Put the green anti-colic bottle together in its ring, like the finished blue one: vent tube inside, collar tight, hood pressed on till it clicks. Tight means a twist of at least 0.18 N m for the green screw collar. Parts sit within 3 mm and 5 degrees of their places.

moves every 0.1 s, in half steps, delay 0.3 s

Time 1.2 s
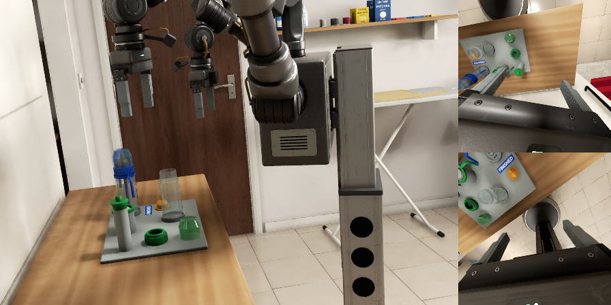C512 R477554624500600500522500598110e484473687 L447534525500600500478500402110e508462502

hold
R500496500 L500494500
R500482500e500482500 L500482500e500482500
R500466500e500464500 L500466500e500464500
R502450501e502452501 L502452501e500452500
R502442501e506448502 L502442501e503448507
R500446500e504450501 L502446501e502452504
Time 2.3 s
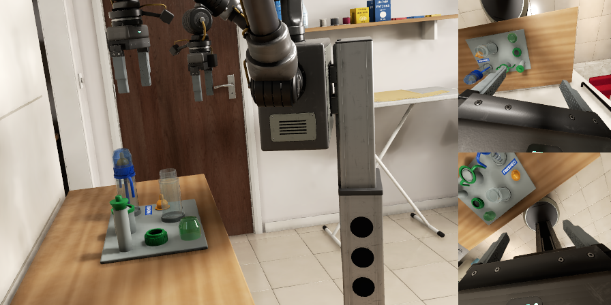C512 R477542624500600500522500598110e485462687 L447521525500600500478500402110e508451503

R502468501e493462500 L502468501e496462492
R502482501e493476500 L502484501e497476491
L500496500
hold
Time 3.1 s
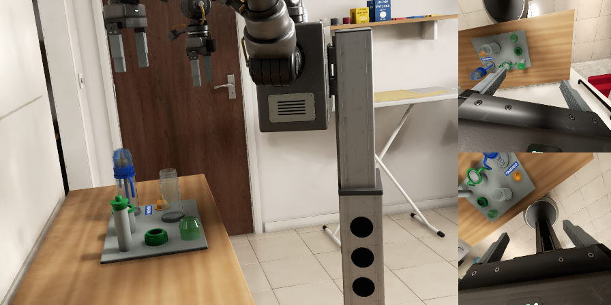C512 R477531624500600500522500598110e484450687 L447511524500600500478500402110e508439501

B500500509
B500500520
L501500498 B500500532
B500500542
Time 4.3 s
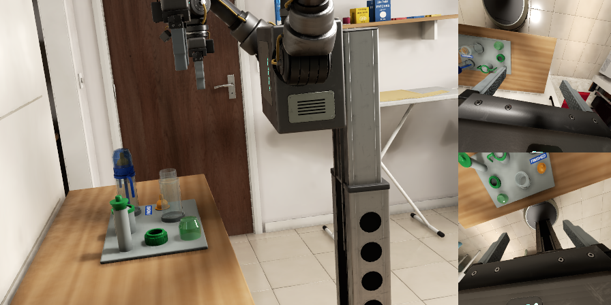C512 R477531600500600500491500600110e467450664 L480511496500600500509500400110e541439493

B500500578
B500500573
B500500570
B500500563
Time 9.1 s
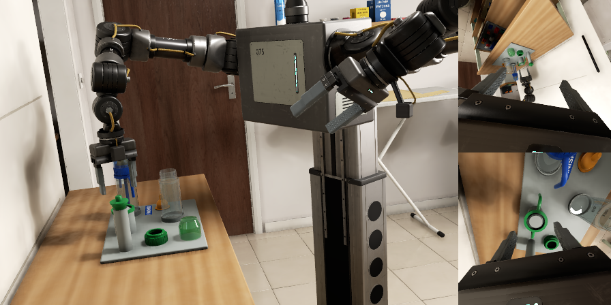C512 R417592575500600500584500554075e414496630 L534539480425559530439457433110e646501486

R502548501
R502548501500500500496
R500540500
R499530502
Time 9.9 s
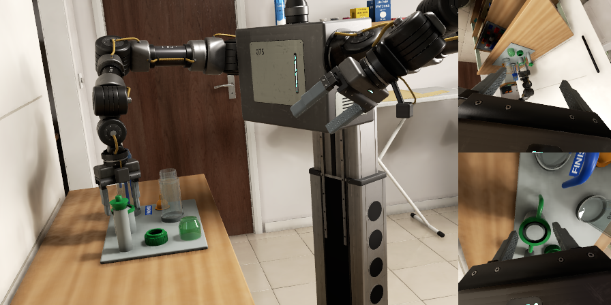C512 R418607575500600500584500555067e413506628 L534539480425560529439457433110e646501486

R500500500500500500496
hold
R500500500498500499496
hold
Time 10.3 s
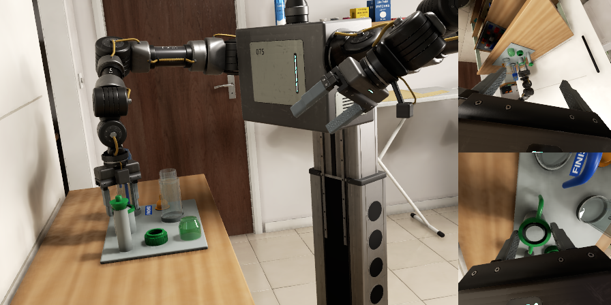C512 R418607575500600500584500555063e413507628 L534539480425560529439457433110e646501486

R500500500500500500496
hold
hold
R500478500 L493512507498508511500
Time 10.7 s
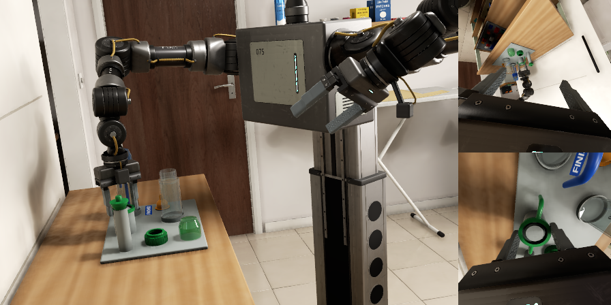C512 R418607575500600500584500555061e413507628 L534539480425560530439457433110e646501486

R502452501 L484524513494518520500
R509422501 L479530520491522528500
R519408503 L479532520489522531500
R536404507 L479532520487518534500
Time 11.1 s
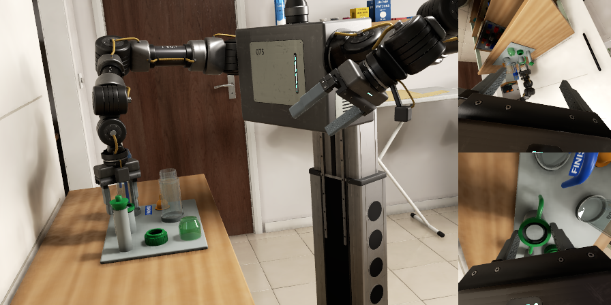C512 R418605575500600500584500555061e413506628 L533541481424557532439454436110e646501486

R554412512 L482530519486516536500
R569426522e512442515 L482528519486514536500
R580442534e511450517 L481530521484512538500
R581464552e505466525 L480530523483510537500
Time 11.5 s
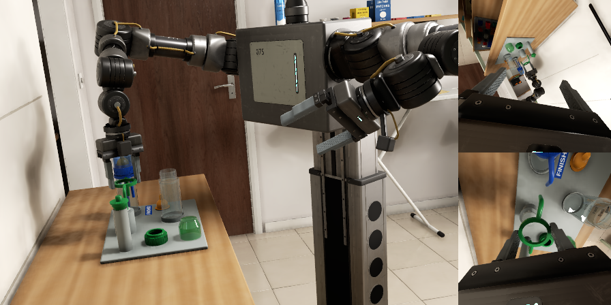C512 R422589575500600500584500555061e414495631 L529546484419544538441438448110e645504485

R578484564e500482529 L480530523481508535500
R563506568 L478530526479506534500
R547524560 L477530528479504534500
R528534540 L474532531479502534500
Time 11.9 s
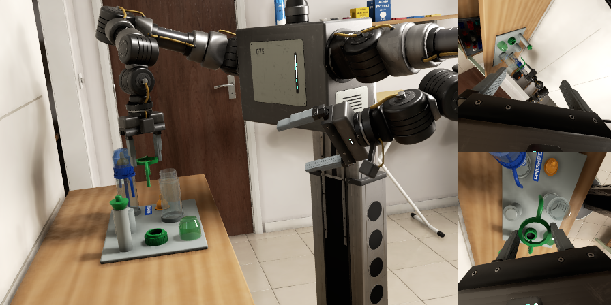C512 R436577582499600500584501555061e416485635 L525552489413527542456420460110e643507482

R512534518 L472534534477502535500
R502522504 L470536538475500534500
R502512501 L469536542474500531500
L471532543477498528500
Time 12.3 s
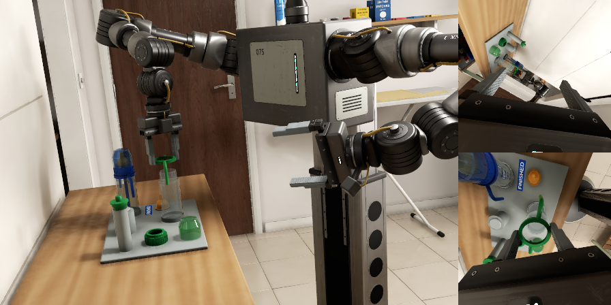C512 R447581594500600500584500555061e414487639 L520559495410510542479405476110e637514476

L476526539480498523500
L485514526488498514500
hold
hold
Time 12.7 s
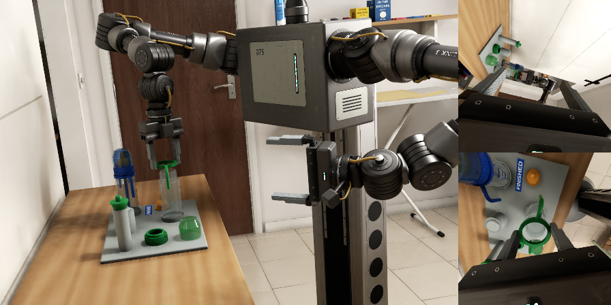C512 R447583594500600500584500555061e414489638 L515565502409499541497400491110e628525471

hold
hold
R500508500 L500500500
R503518499
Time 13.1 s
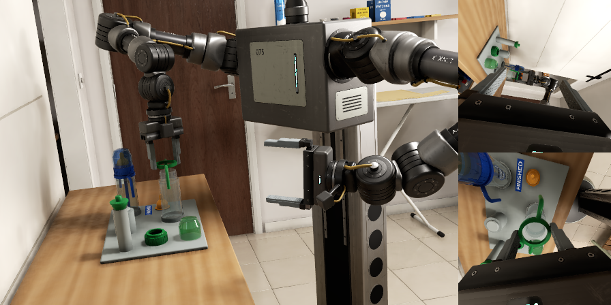C512 R447583594500600500584500555061e414489638 L513567505409495541504400496110e625529469

R503528499
R503532499
R503532499
R500528500
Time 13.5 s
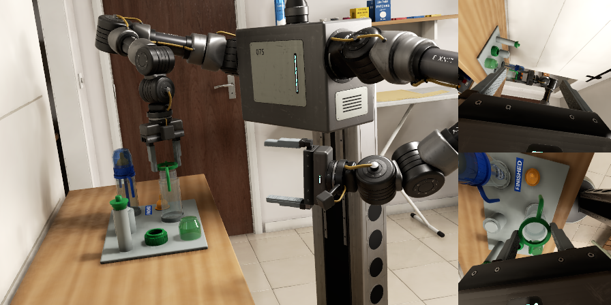C512 R447585594500600500584500555061e413491638 L513567505409495541504400496110e625529469

R500522500
R500516500
R500508500
hold
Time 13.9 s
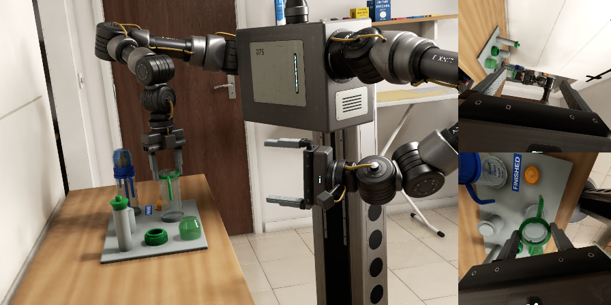C512 R448592594500600500584500555061e412496636 L513567505409495541503400496110e625529469

hold
R500502500500502500500
hold
hold
hold
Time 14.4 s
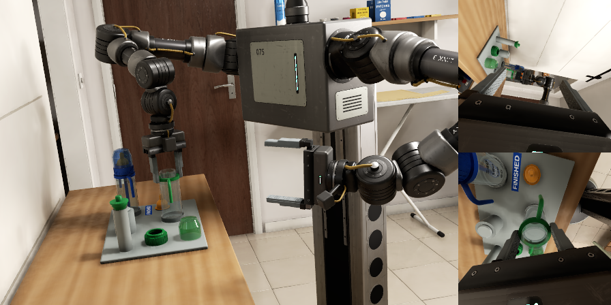C512 R448593594500600500584500555061e412498635 L513567505409495541504400496110e625529469

R500502500500500500514
hold
hold
hold
R499486502 L493504510495500504500
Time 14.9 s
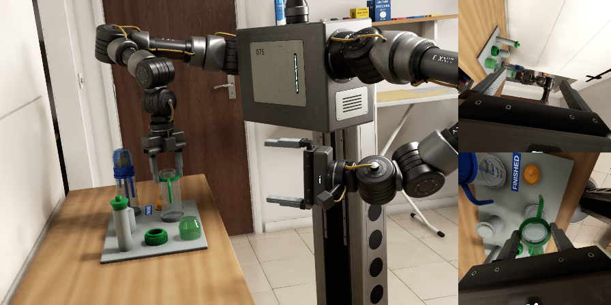C512 R448593594500600500584500554061e412498635 L513567505409495541503400496110e625529469

R501464503e506464509 L480514530484500513500
R498448496 L468522548477498521500
R494446487 L464524558472496524500
R483456464500500500460 L464524560469494525500
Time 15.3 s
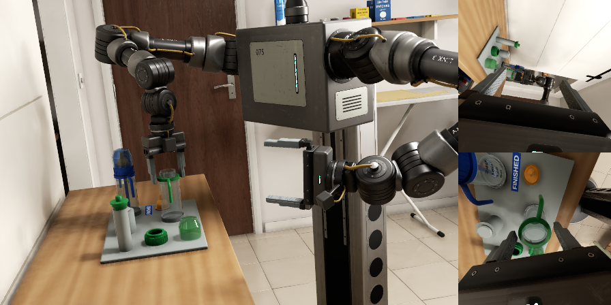C512 R448593594500600500584500554075e412497635 L513567505409495541504400496110e625529469

R467468437500500500460 L468522563467494524500
R455480412500500500460 L469520564467494521500e446562502
R451490397500500500467 L471518565465494520500
R447498392 L470516567462494518500
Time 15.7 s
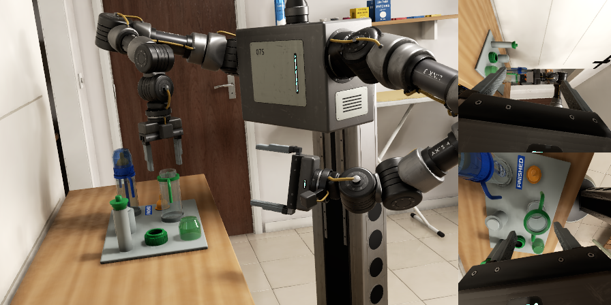C512 R446582591500600500584500554075e414489636 L506572517409488541520403516110e615542467

R447504392 L472516568461494515500
R446506394e532510420 L472514570461496512500
R449508396e538510417 L471514572460498509500
R455508410 L471516572460498507500
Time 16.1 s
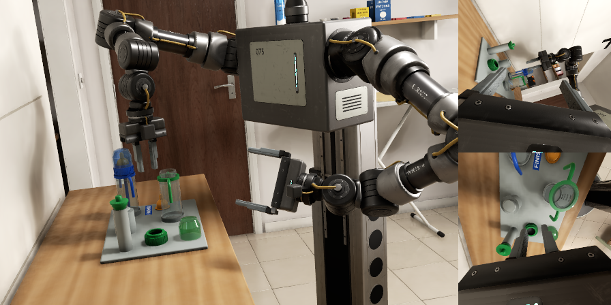C512 R437580572500600500584499554028e418488625 L500576530410485540532414539110e605554468

R467508430 L473518573459498504500
R478506457 L474518567462500503500e449542519
R489504481 L478518562466500501500e449538519
R494500494 L484514545476500501500
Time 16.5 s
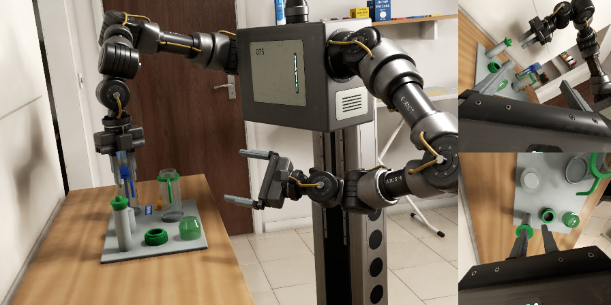C512 R427581552501600500584499554028e425491609 L494579544410489541536430562110e596565471

L493508522488500499500
hold
hold
hold
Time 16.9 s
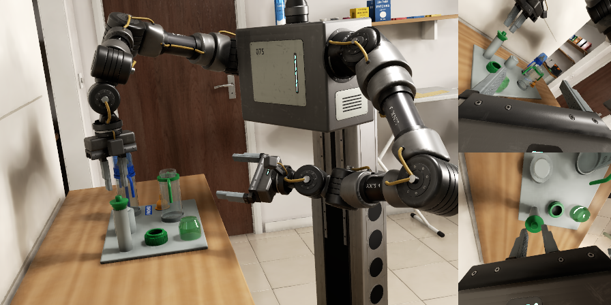C512 R424582546500600500584500554028e428492604 L489582555409497542537446576110e586573475

hold
R499510502
R502520501
R503528499
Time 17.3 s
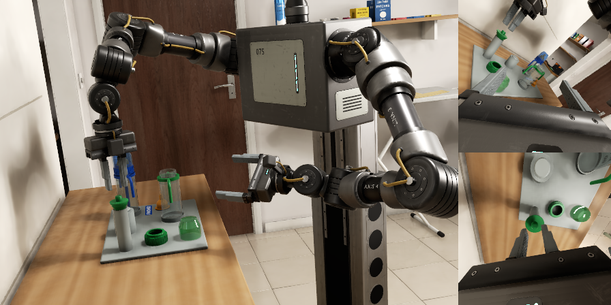C512 R424582545500600500584500554028e428492604 L489583556409499542537448577110e586573475

R501530498500498500496 L500500500
R500530500
R499524502500500500496
R499514502500500500496
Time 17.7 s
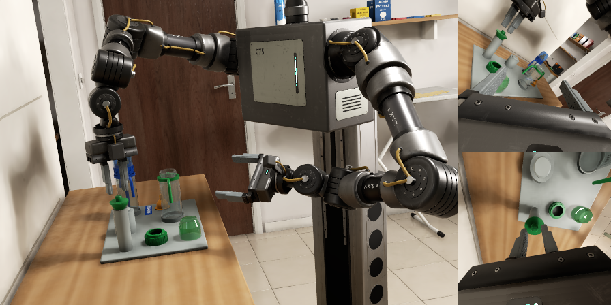C512 R424585546500600500584500554028e427494604 L489583556409499542537448577110e586573475

hold
R500500500500500500496
hold
R500500500500500500496
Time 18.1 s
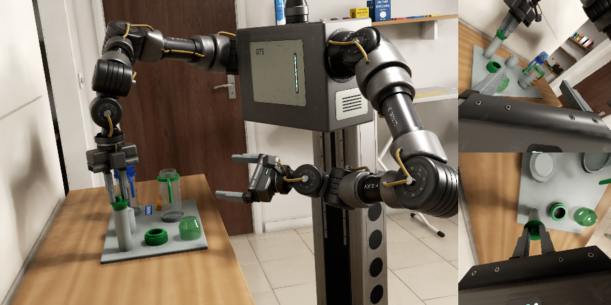C512 R424590546500600500584500555020e427497603 L489583556409499542537448577110e586573475

hold
R502500501500500500496
hold
hold
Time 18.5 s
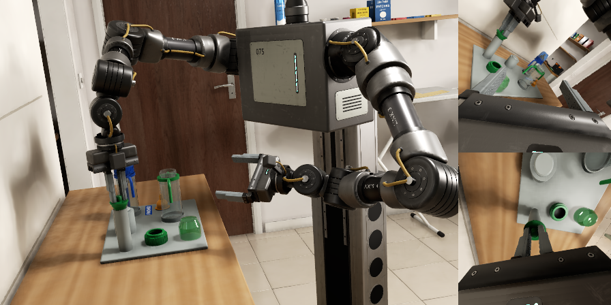C512 R424590546500600500584500555015e427497603 L489583556409499542537448577110e586573475

R500478500498500499505 L493506503497502501500
R500450500 L485514504496502502500
R500418500 L478522507495502504500
R502402501 L474526509495502504500
R502392501e525420509 L471528512492502504500
R501394503e533414508 L469526513491500503500
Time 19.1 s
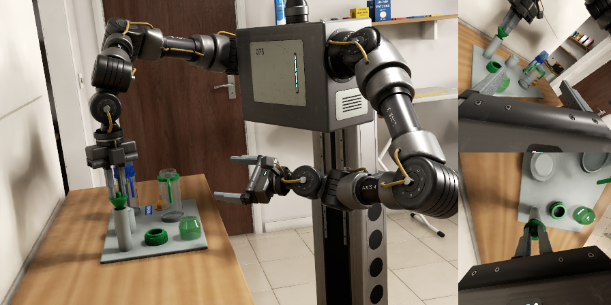C512 R424585545500600499584500555015e427495604 L487584557410499543538449577110e584573476

R505408511e526430512 L472524517488500504500
R512422522e515444524 L477520521486500503500
R521436548e506438549 L487514523486500503500
R533446573 L495506526484498502500
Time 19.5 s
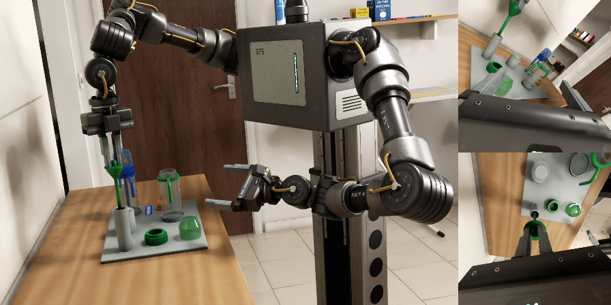C512 R424565546500600499584500555015e431480606 L482589559410498544540454579110e579577478

R543458591 L504498527484496499500
R547470599 L511492531485496497500
R548480602 L514492529487498494500
R549488600 L517494528487498491500
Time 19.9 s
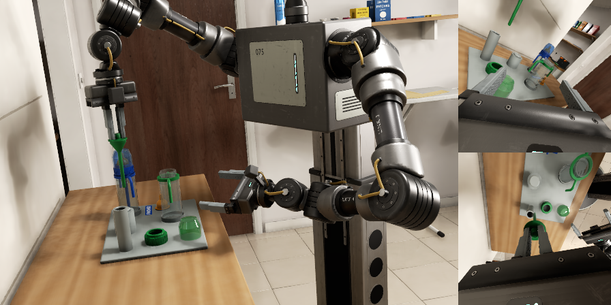C512 R428551554500600499584501555015e432467616 L479592563410500544541463583110e575580481

R550498601e485486584 L517496533488500489500
R549506600 L513502535491500489500
R545518590 L502512537491500489500
R535530574 L489520534491500492500
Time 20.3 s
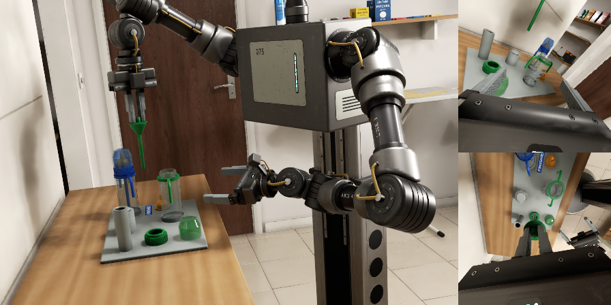C512 R437546574500600499584501555015e428463635 L481591569410508542538470588110e574584485

R521544545 L481526528489498495500
R509556518 L478530522489498498500e473522530
R505574503 L477532521488498499500
R503584499 L476532518486500500500
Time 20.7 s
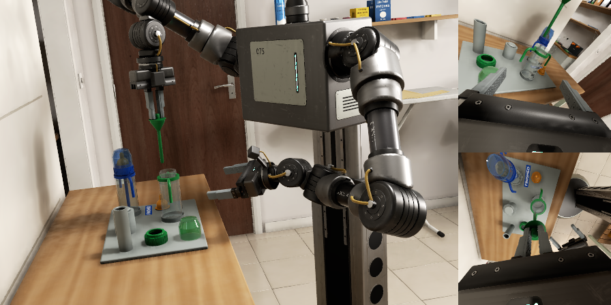C512 R446549592500600499584501555015e425463648 L482593576410517541536474590110e571588490

R500592500e474558463 L479532517484500502500
R499588502500500500500e480554465 L480528516484498502500
R500572500e483550472 L483528515484498502500
R501550498 L487526513484500502500
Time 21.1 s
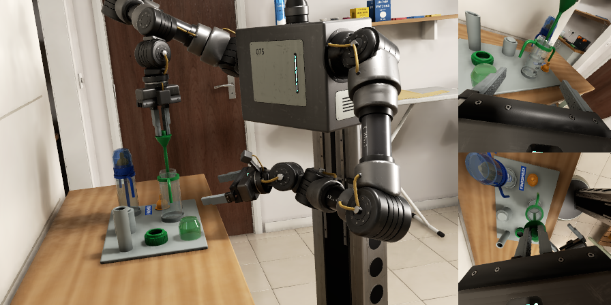C512 R448563594500600500584500555015e420471645 L477599580410521538535481592110e566593496

R500528500 L488524511486500503500
R502514501 L491522511487500501500
L492518509490500501500
L494512506492500502500
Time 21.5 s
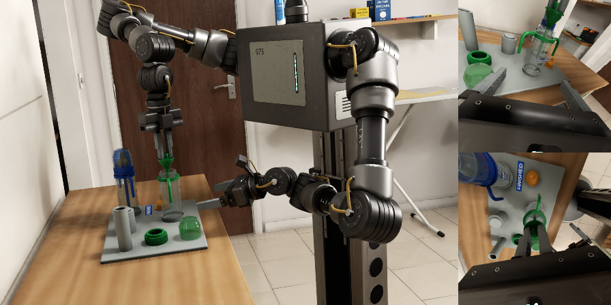C512 R447578594500600500584500555015e416481639 L474605583410524535534492594110e564596501

R500500500 L498508503
hold
L500500500
hold
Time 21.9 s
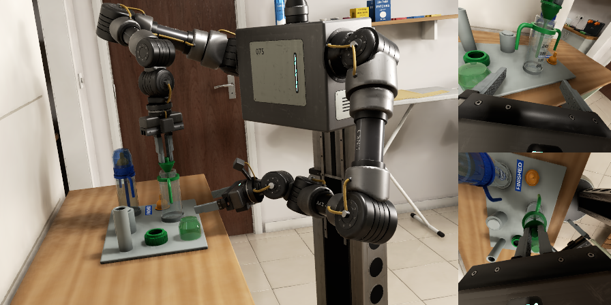C512 R448580594500600500584500555015e416483639 L472609585409526533534499594110e562597505

hold
R501506498
R502514497502502501500
R502520497
R501522498
